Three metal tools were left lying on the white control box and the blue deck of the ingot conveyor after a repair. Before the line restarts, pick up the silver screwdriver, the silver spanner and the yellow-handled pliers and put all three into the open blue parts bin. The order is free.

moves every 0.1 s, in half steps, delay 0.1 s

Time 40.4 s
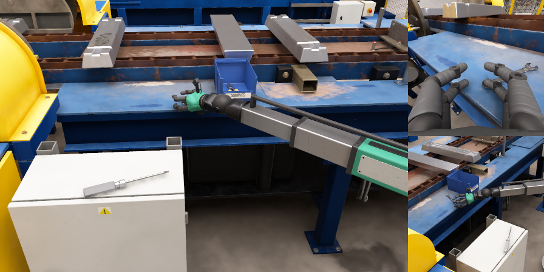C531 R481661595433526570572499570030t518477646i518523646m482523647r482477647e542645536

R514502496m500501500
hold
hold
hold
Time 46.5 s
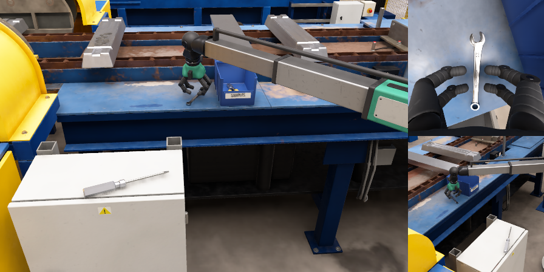C531 R494664617505599513594500466025t518479630i518520630m482520630r482480630e510603593

R502502501480506508500
R500500500490504505500r500499500
hold
hold
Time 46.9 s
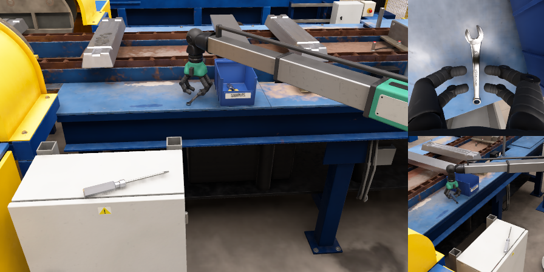C531 R495665617500600499592500462028t518478631i518522630m482522630r482478630e512603599

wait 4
R500502500
hold
R500504500
R500506500
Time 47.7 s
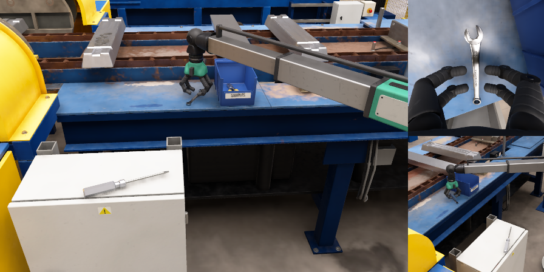C531 R495665617500600499592500462028t518478631i518522630m482522630r482478630e512604599

R500506500
R500506500
R500508500
R499510502
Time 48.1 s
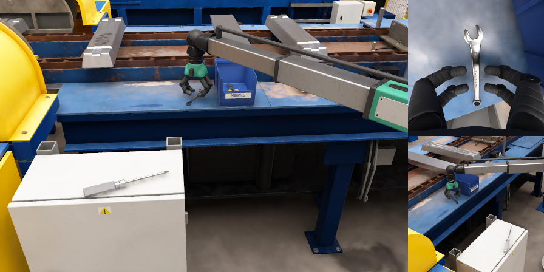C531 R495667617500600499592500462028t518478631i518522630m482522630r482478630e512606599

R499510502
R500508500
R501508498
R500510500
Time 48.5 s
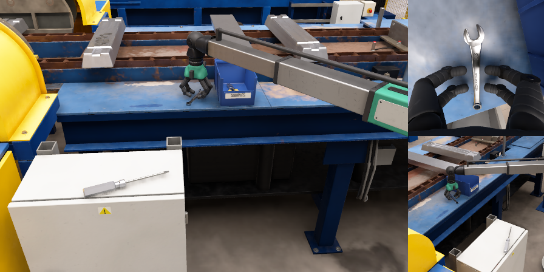C531 R494669617500600499592500462028t518478631i518522630m482522630r482478630e512608599

R500510500
R500510500
R500500500e500500500
hold
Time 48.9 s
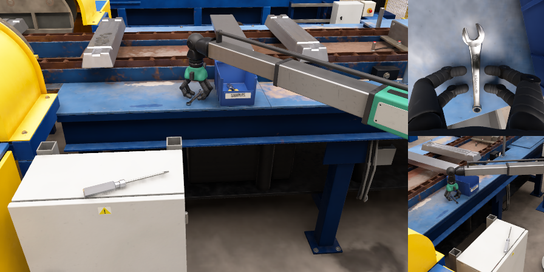C531 R495670617500600500592500462027t518478630i518521629m482521630r482479630e512609599

Rt500500501i500500501r500499501
Ri500500501m500500501
hold
Rt500504500i500497500m500497500r500503500
Rt500505500i500495500m500495500r500505500
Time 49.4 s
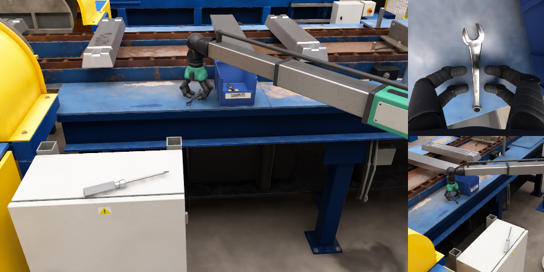C531 R495670617500600500592500462027t518478631i518522630m482522631r482478630e512609599

Rm500495500
Rt500503500i500495500m500495500r500505500
Ri500495500m500495500r500505500
Rt500502500m500495500r500505500
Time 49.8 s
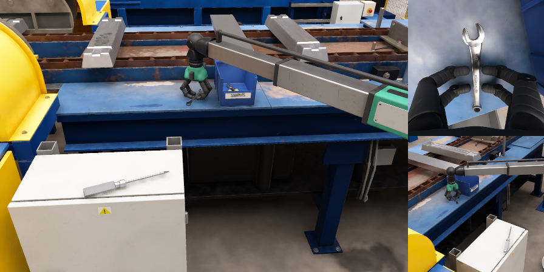C531 R495670617500600500592500462016t518484630i518516630m482516630r482484630e512609599

Rt500503500i500496500m500495500r500505500
Rt500503500i500495500m500495500r500505500
Rt500504500i500501500m500501500r500499500
Rt500499500i500499499m500499499r500502499
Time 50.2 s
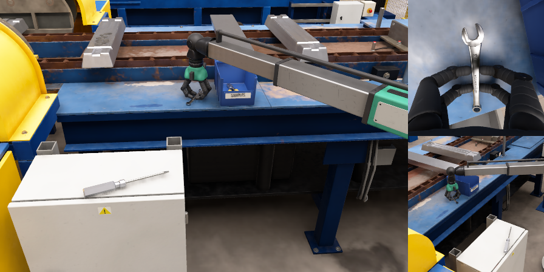C531 R495670617500600499592500462010t518487631i518513631m482513631r482487631e512609599

Rt500501498i500496497m500495497r500505497
Rt500502498i500494497m500493497r500506497
Ri500495498m500494498
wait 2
R499498502
R499486502e500486500
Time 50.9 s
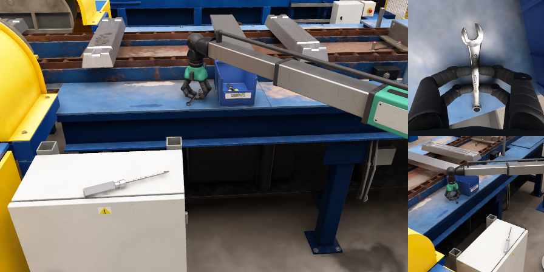C531 R495670617500600499592500462009t518487630i518512630m482511630r482488630e512608599

R500470500r500505498e500470500
R501454498e501460498
R500444500e500456500
R500444500e500456500
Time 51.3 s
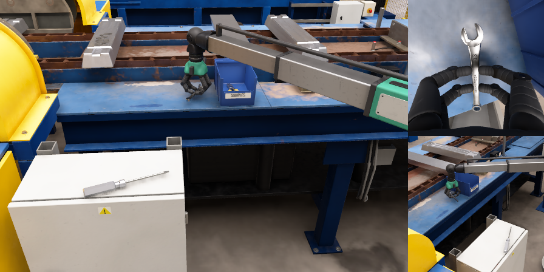C531 R494662617500600499592500462009t518487630i518512630m482511630r482488630e512600599

R500442500e500458500
R500444500e500458500
R500444500e500458500
R500448500e500458500
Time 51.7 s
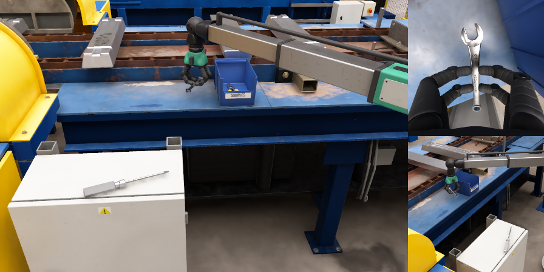C531 R495652617500600499592500462009t518487630i518512630m482511630r482488630e512590599

R500460500e500460500
R500478500
hold
hold
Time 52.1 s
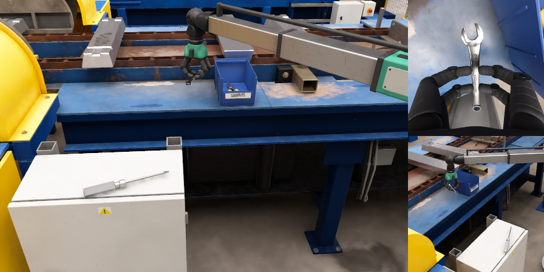C531 R495646617500600499592500462009t518487630i518512630m482511630r482488630e512585599

hold
hold
R500500500503500499500
R500500500505498498500
R499500497513498494500
